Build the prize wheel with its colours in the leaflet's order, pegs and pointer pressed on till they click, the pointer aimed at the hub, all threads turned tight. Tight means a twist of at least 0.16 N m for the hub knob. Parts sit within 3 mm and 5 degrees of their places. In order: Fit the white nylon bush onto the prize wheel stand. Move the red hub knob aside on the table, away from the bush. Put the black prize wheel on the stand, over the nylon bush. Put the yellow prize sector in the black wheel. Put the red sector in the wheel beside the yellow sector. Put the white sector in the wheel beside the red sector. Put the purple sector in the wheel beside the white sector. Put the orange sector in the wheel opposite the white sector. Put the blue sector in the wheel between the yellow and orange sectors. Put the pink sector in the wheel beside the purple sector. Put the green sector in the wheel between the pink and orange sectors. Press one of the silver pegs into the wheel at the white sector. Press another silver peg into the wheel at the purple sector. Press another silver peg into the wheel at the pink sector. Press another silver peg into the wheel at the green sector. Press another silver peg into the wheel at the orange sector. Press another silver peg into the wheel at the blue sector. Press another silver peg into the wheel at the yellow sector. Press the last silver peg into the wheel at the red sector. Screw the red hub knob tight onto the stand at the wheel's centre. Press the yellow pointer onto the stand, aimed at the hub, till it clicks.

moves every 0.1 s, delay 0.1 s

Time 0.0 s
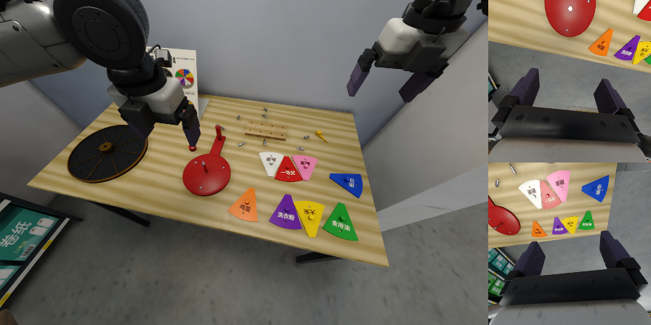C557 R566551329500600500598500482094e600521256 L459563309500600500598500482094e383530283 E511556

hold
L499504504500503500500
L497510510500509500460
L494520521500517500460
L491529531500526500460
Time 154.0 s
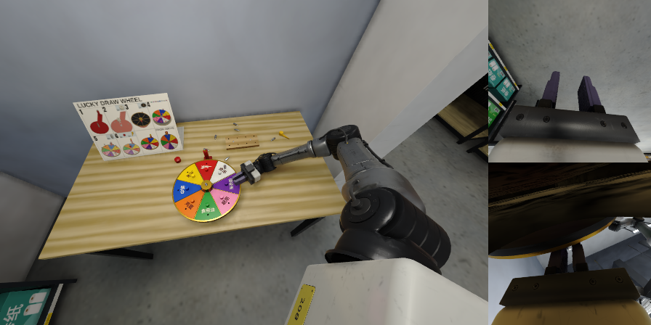C556 R488666336414508449551500414012e588609345 L412640194500600500600500494034e416576114 E444557

R498499510
R495499517
R493498522
R490499523
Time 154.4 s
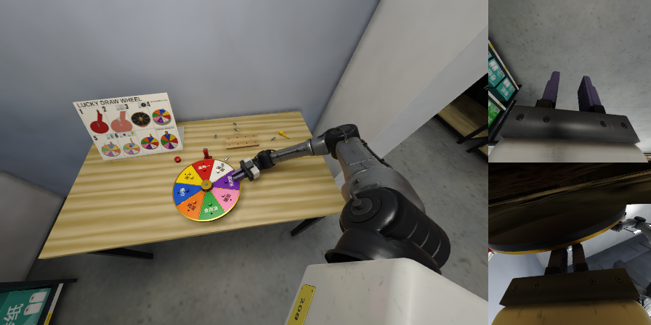C556 R487665342414509449551500414012e586609346 L412640194500600500600500494034e416576114 E444557

R487499523
R485500522
R484500521
R484500518
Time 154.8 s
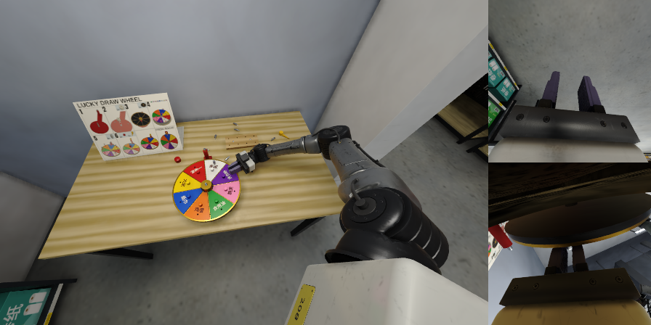C556 R481665352414509449551500414012e579612347 L412640194500600500600500494034e416576114 E444557

R485500515
R489500510
R492500506
hold
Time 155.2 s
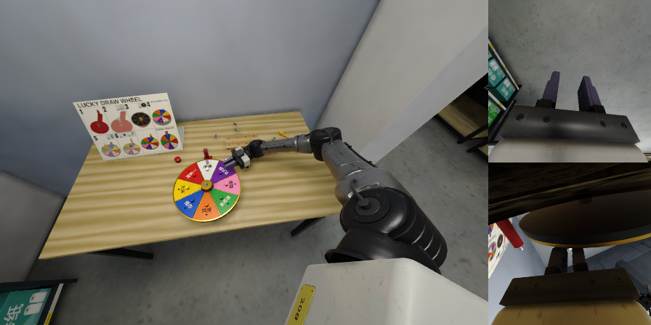C556 R476665356414509449551500414012e574614347 L412640194500600500600500494034e416576114 E444557

R499500501
hold
hold
R500500500500500500516
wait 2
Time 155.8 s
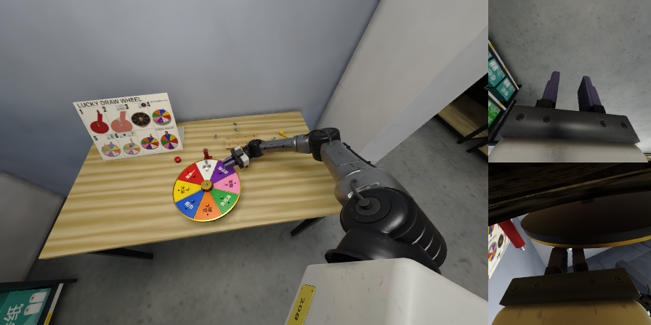C556 R476665357414509449551500414012e573614347 L412640194500600500600500494034e416576114 E444557

hold
hold
hold
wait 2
R502498501
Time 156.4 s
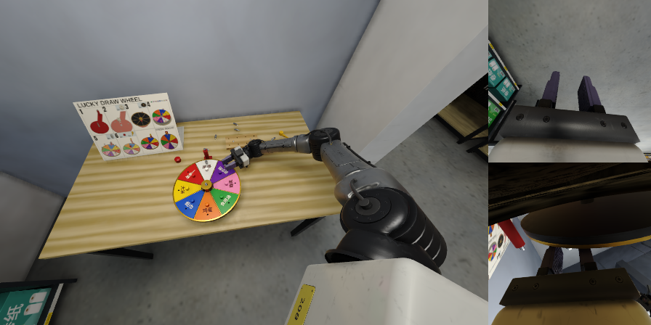C556 R476665357414509449551500414028e573614347 L412640194500600500600500494034e416576114 E444557

R504496502499500499500
R509495505496500495500
R514495507492500489500
R521500510485500479500
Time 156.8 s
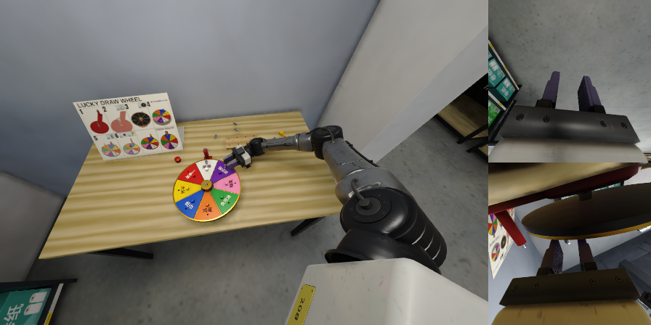C556 R479663358415513449550491414028e576610348 L412640194500600500600500494034e416576114 E444557

R526506512479500469500e505474510
R529511515477503463500e503473510
R531512517476507460500
R532513519477512459500
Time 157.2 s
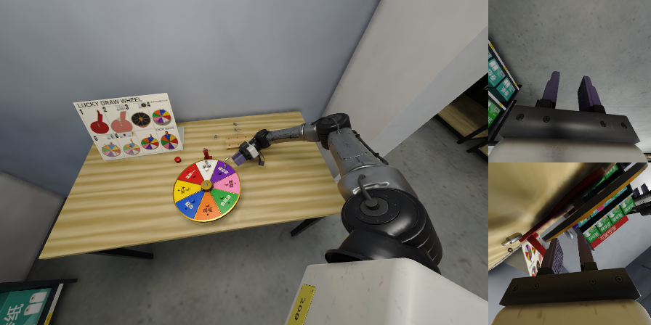C556 R491667364425536445528442424028e578600352 L412640194500600500600500494034e416576114 E444557

R533513522479515458500
R533512525481519459500
R532511527483523460500
R533510529485527461500
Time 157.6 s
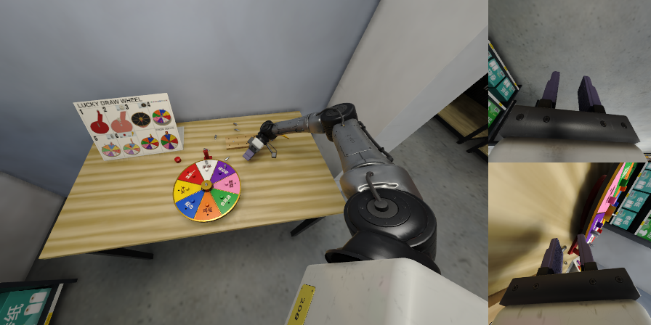C556 R506672375440562449467423445028e579592354 L412640194500600500600500494034e416576114 E444557

R534509530487529462500
R535507532490532464500
R534506534492535466500e499486503
R535504535495537468500e499488503
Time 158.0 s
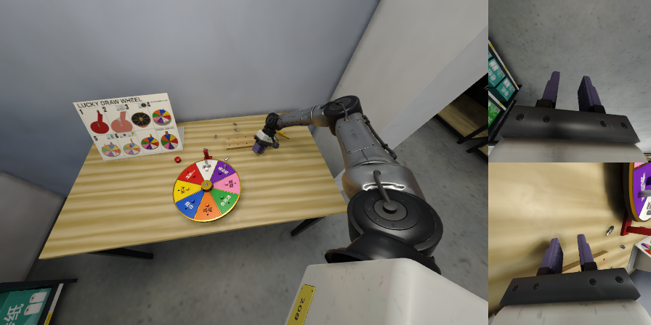C556 R520675388457582462415449485028e580587355 L412640194500600500600500494034e416576114 E444557

R534502536497539470500e497488503
R535500537499541472500e497489502
R535499537502542475500
R534497536504541478500
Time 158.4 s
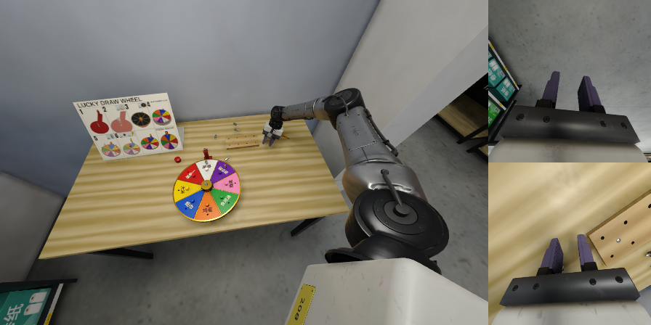C556 R535675404477595480410487541028e579583356 L412640194500600500600500494034e416576114 E444557

R531496533505538481500
R523496526505529486500
R514497517504519491500
R507499508502510495500
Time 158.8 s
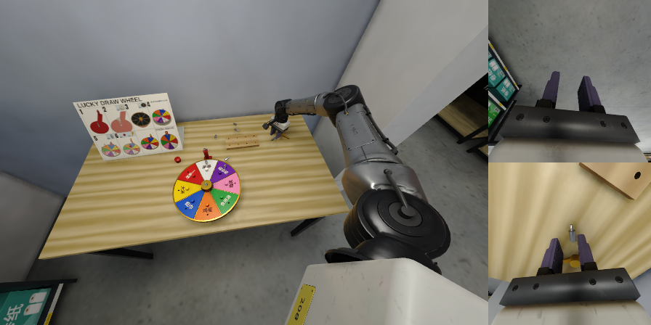C556 R546674415492599493434500575028e577581357 L412640194500600500600500494034e416576114 E444557

hold
hold
hold
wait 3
R499503501
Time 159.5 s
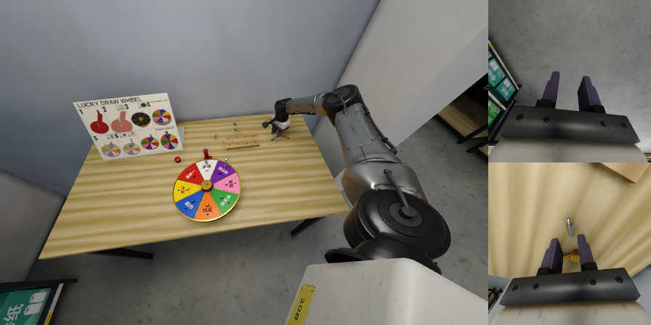C556 R546674416494600494436500577028e577581357 L412640194500600500600500494034e416576114 E444557

R499507501500499500500
R499512501500498500500
R499515501500498500500
R499516501
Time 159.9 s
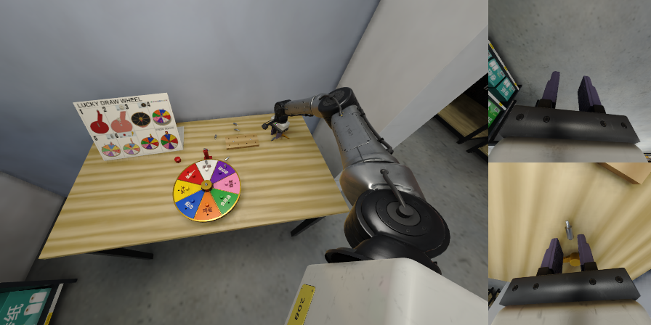C556 R546678416494600494435500576028e574585357 L412640194500600500600500494034e416576114 E444557

R499516501
R500512501
R500508500
hold
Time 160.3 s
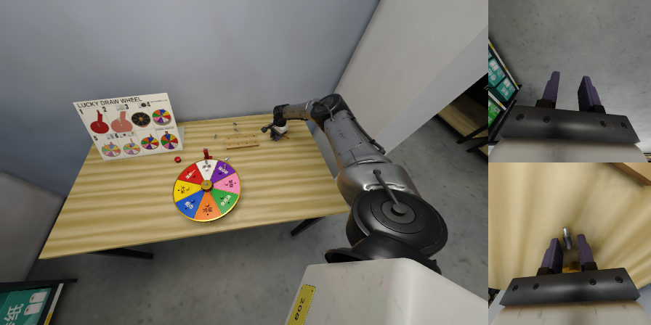C556 R546683416494600494435500576027e570589357 L412640194500600500600500494034e416576114 E444557

R500502500500499500473
hold
R501502500500500500500
hold
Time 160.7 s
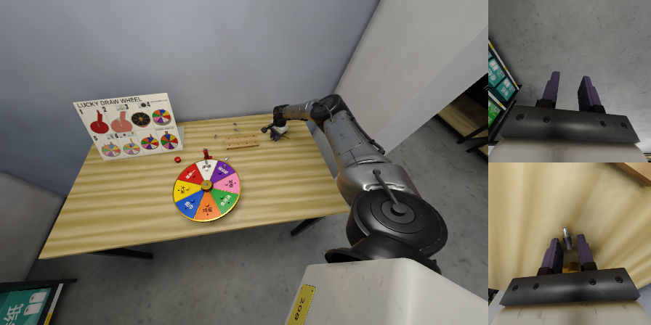C556 R546683416494600494434500575027e570589357 L412640194500600500600500494034e416576114 E444557

hold
hold
R501502498
hold
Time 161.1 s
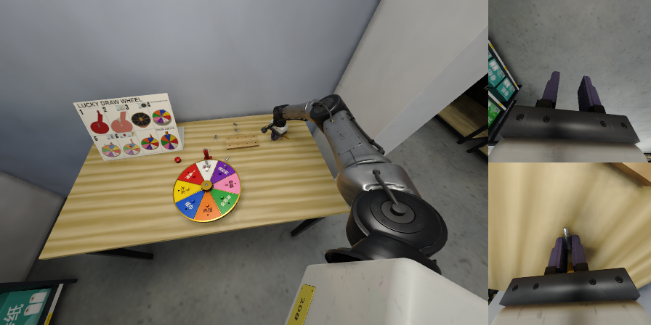C556 R546683417494600495434500575012e570589357 L412640194500600500600500494034e416576114 E444557

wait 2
R501499498
R500495497499499501500
R494489492499493504500
R486485485498486508500
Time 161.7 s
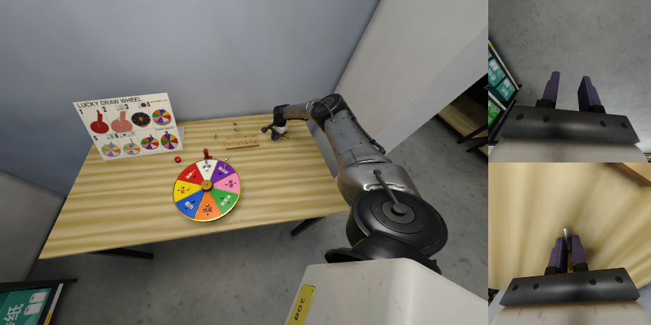C556 R546682416493600494433500574012e573587357 L412640194500600500600500494034e416576114 E444557

R476486473496475515500
R469490461494465521500
R465492453496459525500
R465491450498457528500
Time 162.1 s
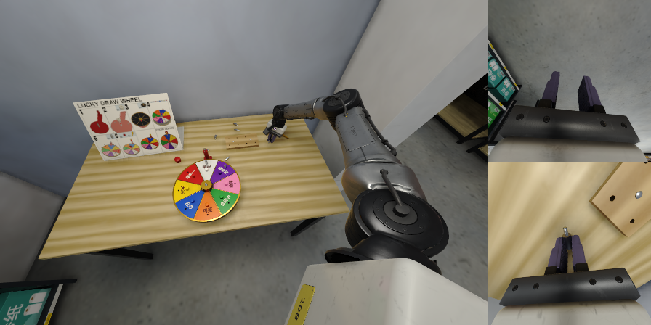C556 R535677403474595481411484542012e581584355 L412640194500600500600500494034e416576114 E444557

R466489450501458530500
R467487451503459533500
R468486452506462535500e507501498
R469485452508464537500
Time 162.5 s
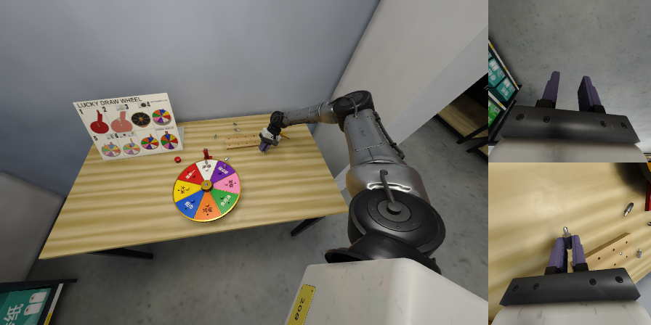C556 R520672382453579461418444485012e587584354 L412640194500600500600500494034e416576114 E444557

R470484454511467539500
R471484455513471540500
R472484458515475541500
R473484461517479541500
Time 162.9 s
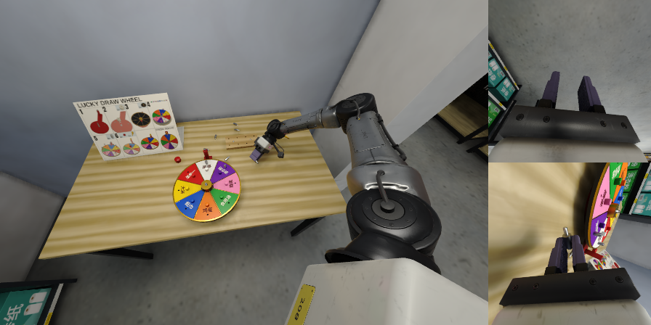C556 R508665363436555447475420446012e589587353 L412640194500600500600500494034e416576114 E444557

R474485464520483541500
R475487466521487540500
R476490470523492539500
R477493472524495538500
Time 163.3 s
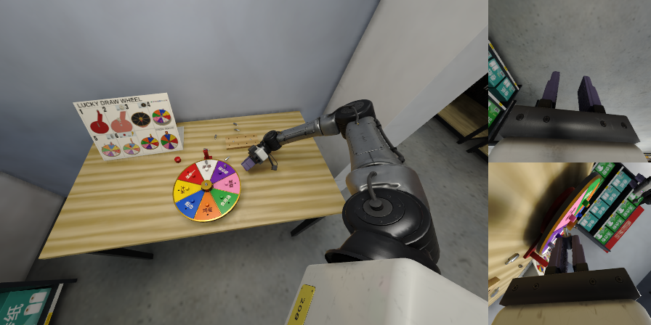C556 R497659348424530443533442425012e589592351 L412640194500600500600500494034e416576114 E444557

R479497476525498534500e496518496
R482500480523501528500
R487503487517502519500
R493504492511501512500
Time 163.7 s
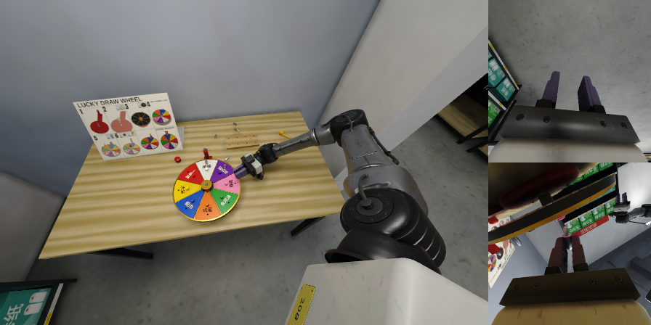C556 R488658338415511449550490414012e588600349 L412640194500600500600500494034e416576114 E444557

R497503497
hold
hold
hold
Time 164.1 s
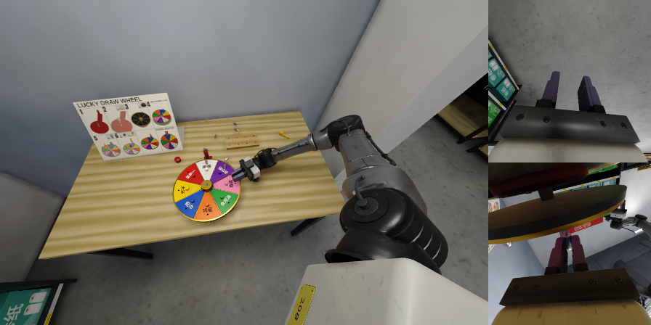C556 R487659337414509450550500414012e587602349 L412640194500600500600500494034e416576114 E444557

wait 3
R501501498
R503502497
R503503497
R503504497
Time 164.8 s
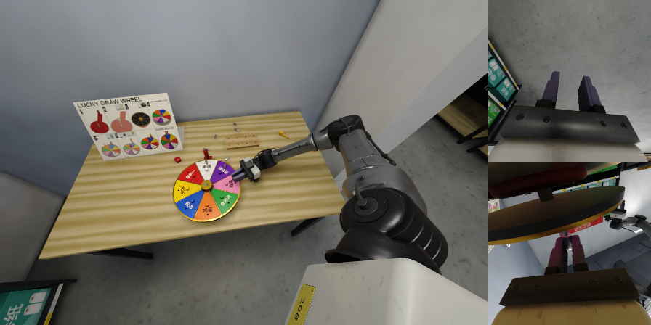C556 R488660336414509450550500414012e588602348 L412640194500600500600500494034e416576114 E444557

R501504498
R500504499
R500505500
R500506500
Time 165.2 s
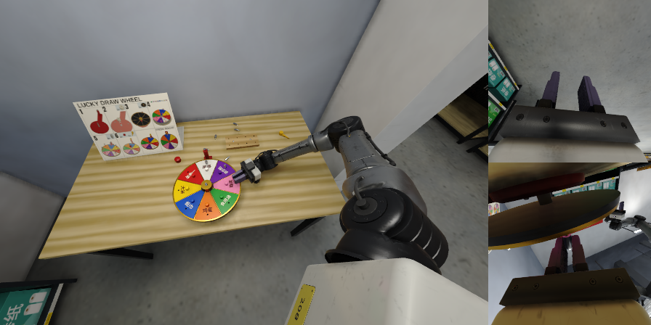C556 R488662335414509450550499414012e588603348 L412640194500600500600500494034e416576114 E444557

R500505500
R500505500
R500505500
R501505500
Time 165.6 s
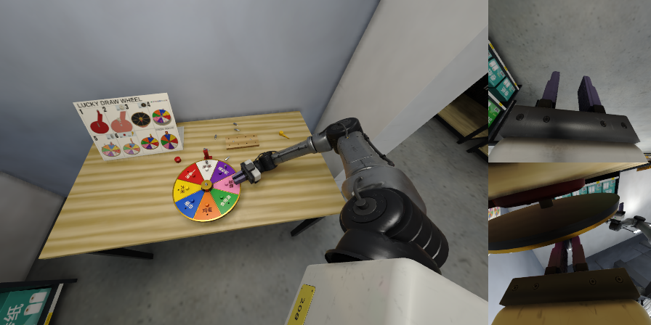C556 R488663335414508450551499414012e587604348 L412640194500600500600500494034e416576114 E444557

hold
hold
hold
R500504500
R500507500
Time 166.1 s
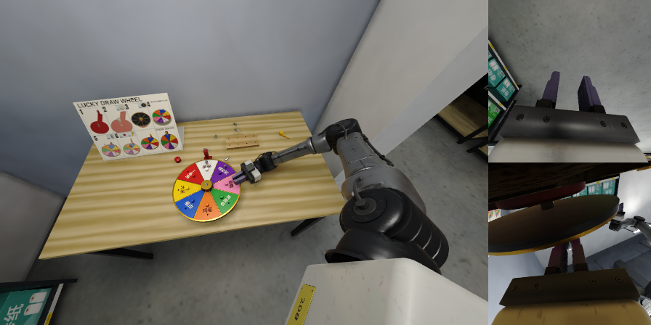C556 R488664335414508450551500414012e587605347 L412640194500600500600500494034e416576114 E444557

R501508500
R501509499
hold
hold
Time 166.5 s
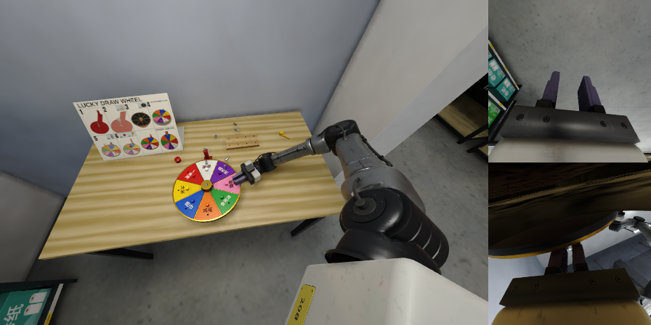C556 R488666336414508450551500414012e586606347 L412640194500600500600500494034e416576114 E444557

R500504500
R500502501
R499500505
R498499510
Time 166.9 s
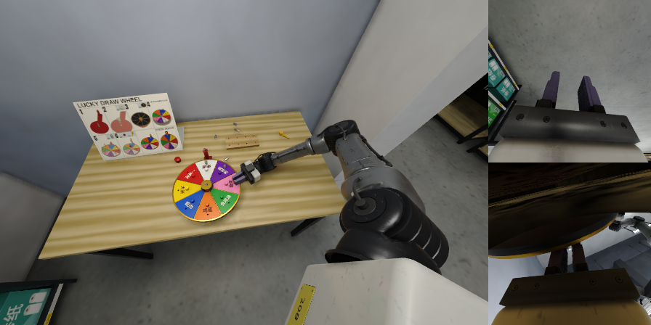C556 R488665336414508449551499414012e586606347 L412640194500600500600500494034e416576114 E444557

R495498517
R493498521
R490499523
R488500523
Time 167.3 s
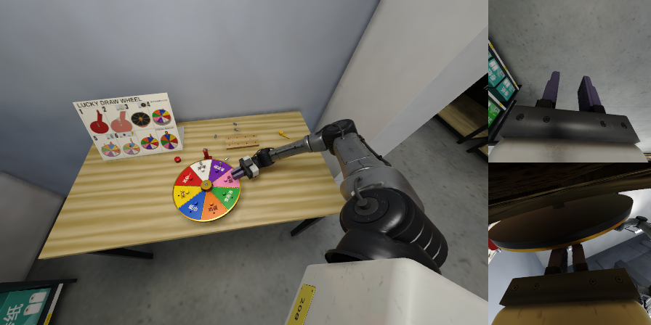C556 R485665344414509450551499414012e583606348 L412640194500600500600500494034e416576114 E444557

R485500522
R484500521
R484500518
R485500515e482503502
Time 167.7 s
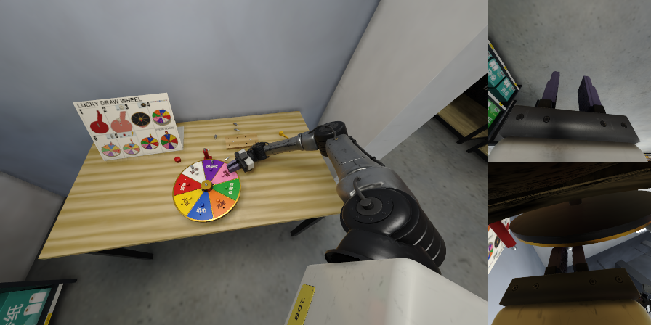C556 R479665353414509450551499414012e576609349 L412640194500600500600500494034e416576114 E444557

R489500510
R492500507
hold
R499500501
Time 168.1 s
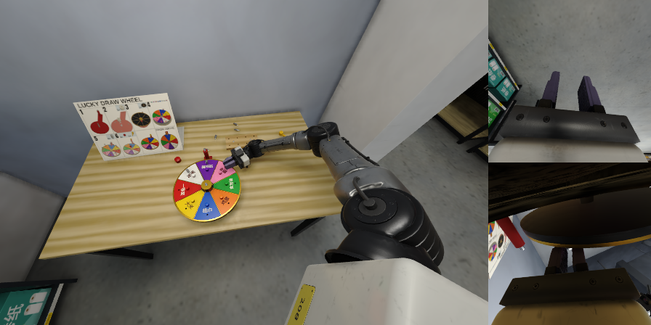C556 R476665357414509450551499414012e571610349 L412640194500600500600500494034e416576114 E444557

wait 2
R500500500500500501516
hold
R500500500500500500500
hold
